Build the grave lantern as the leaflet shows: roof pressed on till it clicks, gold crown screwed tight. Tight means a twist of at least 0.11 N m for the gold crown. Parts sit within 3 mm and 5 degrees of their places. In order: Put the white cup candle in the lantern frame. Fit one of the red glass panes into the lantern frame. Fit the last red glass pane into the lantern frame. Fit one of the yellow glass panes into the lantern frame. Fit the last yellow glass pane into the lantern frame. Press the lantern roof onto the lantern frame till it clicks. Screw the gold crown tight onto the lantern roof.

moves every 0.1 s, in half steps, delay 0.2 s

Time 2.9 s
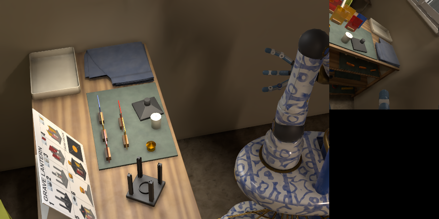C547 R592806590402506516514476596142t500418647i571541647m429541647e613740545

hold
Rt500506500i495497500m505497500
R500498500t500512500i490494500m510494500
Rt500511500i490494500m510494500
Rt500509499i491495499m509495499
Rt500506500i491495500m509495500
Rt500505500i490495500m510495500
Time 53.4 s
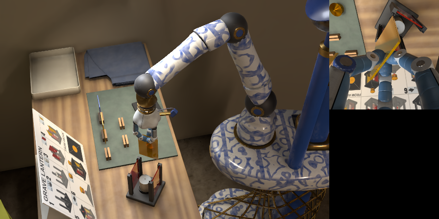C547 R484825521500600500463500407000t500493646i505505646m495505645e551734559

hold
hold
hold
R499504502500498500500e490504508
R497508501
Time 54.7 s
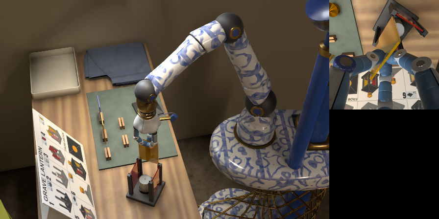C547 R484830521500600499464500407000t500493646i505505645m495505645e548735561

hold
hold
R500518500t500529478i467479466m531480468
R501538498t500524484i473482475m526483477
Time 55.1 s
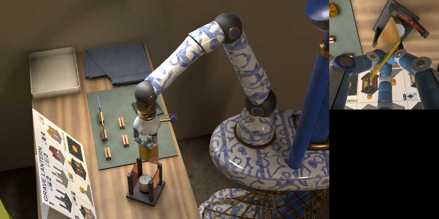C547 R484831521500600499464500407000t500493646i505505645m495505645e547736561

R501556498t500519488i478485482m520486484
R501566498t500517490i482487485m517488487
R501570498t500515492i484488488m514489489
R501570498t500514493i486490490m513491491
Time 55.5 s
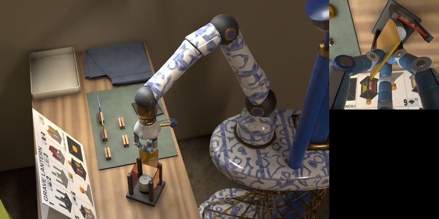C547 R484839520501600500464500407000t500493646i505505646m495505645e544737561

R501562498t500513493i487491491m511492492
R501548498t500513493i488491492m510493493
R499534497t500512493i489492492
R499522497t500512494i489492493m509493494
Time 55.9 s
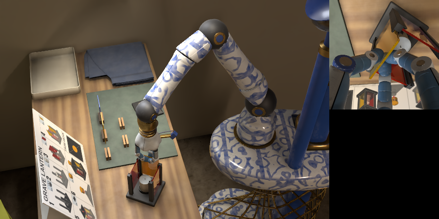C547 R484854521501600500463500407000t500491647i505505646m494505645e536742561

R499510497i490492493
Rt500511494m509494494
Ri490493493
Rm508494495
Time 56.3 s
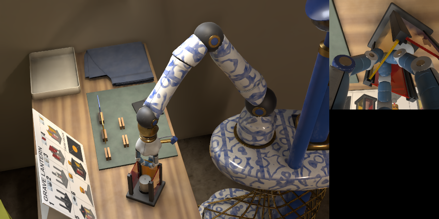C547 R484859521500600500463500407000t500491647i505505646m494505645e533744560

Rt500509496i493495495m506495496
Rt500503499i498498499m502498499
R499498497t500499500i501500500m499500500
Rt500499500i501501500m499501500
R501494498t500499500i502501500m498501500
R500476500t500499500i502501500m498501500
R499454502t500495499i505503500m495503500
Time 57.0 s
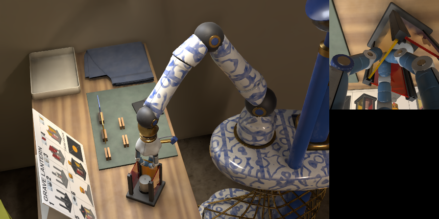C547 R484859520500600500463500407004t500488648i507505646m493505646e533744560

R496434507498508503500t500490498i510505500m491505500
R489430514499520506500t500491499m492504501
R468452537498528508500t500495499m494503501
R447482561497532510500
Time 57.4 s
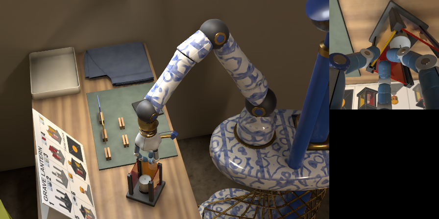C547 R484852520500600500463500407010t500485647i510507646m490507645e539740561

R437498574496532511500t500501500
R436500576497532512500
R435498573497534512500m499500500
R435500573497534512500
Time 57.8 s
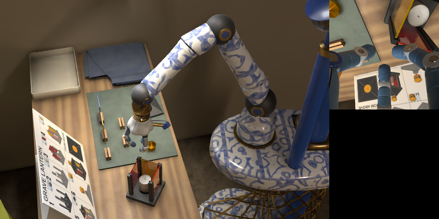C547 R473844532492600498442493419026t500478646i518511646m483510646e542739564

R436500576496534514500
R437498574496534514500
R435500573496534514500
R434504575496532514500e476524525
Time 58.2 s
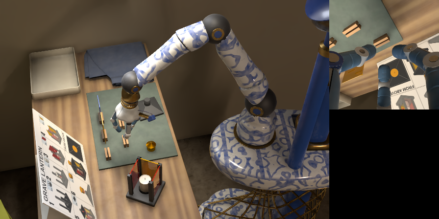C547 R459844548483599498424486436026t500479646i518511646m482510646e539741568

R435506573497532512500e473526526
R436508571497532512500
R440512564497530512500
R451514554498526511500
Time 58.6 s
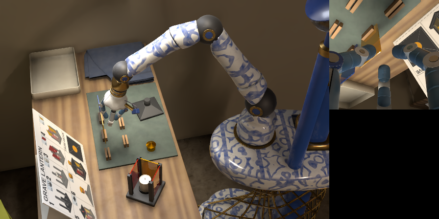C547 R444845564475597500413477457026t500479646i518511646m482511646e533747573

R469518535499518509500
R485522517
R494516506501502503500
hold
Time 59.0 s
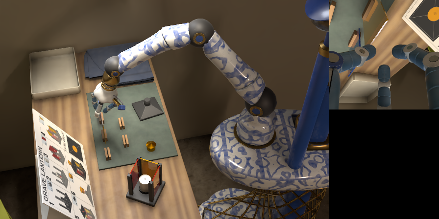C547 R433848576469595504408471475026t500479646i518511646m482511646e527752576

hold
hold
R501504498499502495500t500497500i503501500m497502500
R500508500498502487500t500496500i504502500m496502500
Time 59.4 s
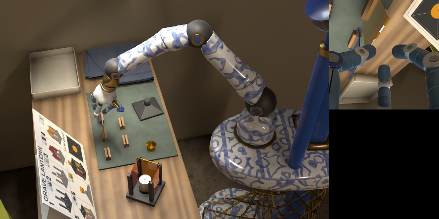C547 R433850576468595505408470476026t500479646i518511646m482511646e526753576

R500514500496500479500
R500518500495502474500
R502520501494502471500
R502520501496502472500
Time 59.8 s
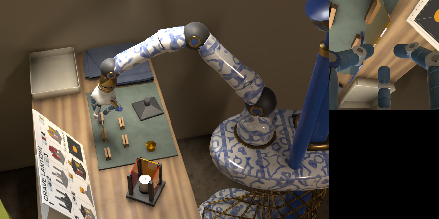C547 R433852576476597503405478477032t500476646i521512646m479512646e523757577

R501526498497502477500
R501530498498500485500
R500530500
R500524500499500497500
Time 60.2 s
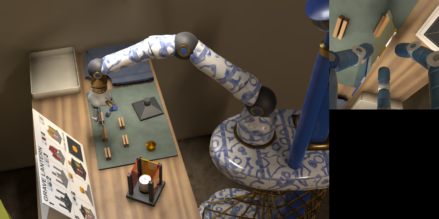C547 R434856576494600500403494478034t500475646i522513646m478513646e515768577

R500514500
R500504500
hold
hold
